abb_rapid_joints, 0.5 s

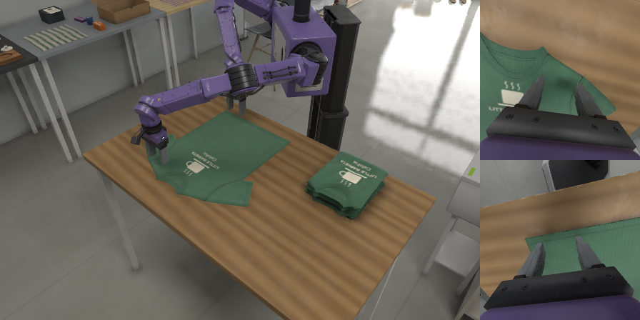R joints 125 -1 53 118 -53 -53 71, 313 27 49, 0 0 -100, -64 77 0, 60. L joints 104 29 45 57 -34 -79 -99, 638 302 50, 0 0 -100, 67 -74 0, 60. Torso joints 718. Base. Camera 462 1406 941, -9 -76 -65, -99 13 -2
T_ROB_R: MoveAbsJ [124.8,-0.5,53.5,118.1,-53.4,-52.9,71.5], vmax, fine, tool0;
T_ROB_R: g_MoveTo 59.8;
T_ROB_L: MoveAbsJ [103.8,29.0,45.2,57.5,-34.5,-79.0,-99.2], vmax, fine, tool0;
T_ROB_L: g_MoveTo 60.0;
Set_torso [718.5];
Set_base [0.0,0.0,0.0];

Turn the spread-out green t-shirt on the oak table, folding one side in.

T_ROB_R: MoveAbsJ [124.5,-0.8,53.4,117.8,-53.6,-52.8,71.2], vmax, fine, tool0;
T_ROB_L: MoveAbsJ [103.2,28.9,45.3,56.7,-34.8,-78.8,-101.1], vmax, fine, tool0;
